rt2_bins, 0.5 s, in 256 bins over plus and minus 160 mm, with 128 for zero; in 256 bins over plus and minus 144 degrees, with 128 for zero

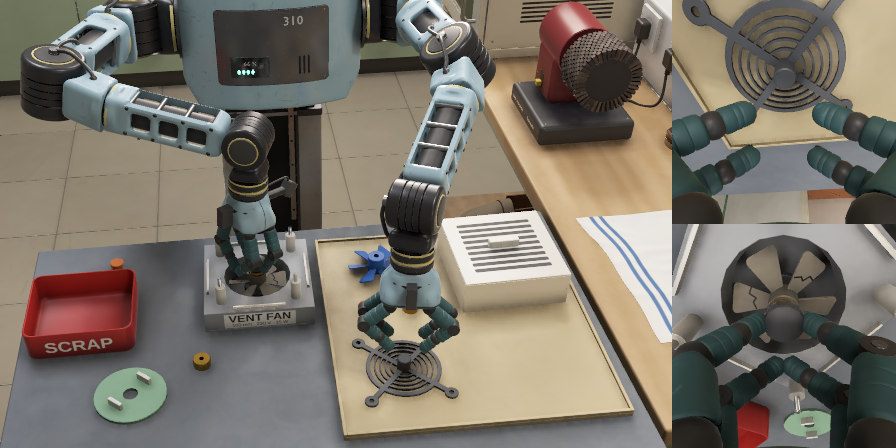R 455 -74 72, 5 -7 -100, 82 58 0, 22, tips 19 -18 130, 19 19 130, -19 6 126, -19 -7 126. L 663 139 67, 20 -5 -98, 18 98 -1, 34, tips 19 25 109, 19 -25 110, -19 -25 110, -19 25 109. Base. Camera 1542 -82 977, -79 11 -61, 13 99 0

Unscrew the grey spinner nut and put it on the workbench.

0 131 130 144 128 128 140 236 128 121 131 127 139 132 128 139 132 128 117 132 128 128 128 128 128 128 177 128 128 128 128 128 128 128 128 128 128 128 128 128 128 128
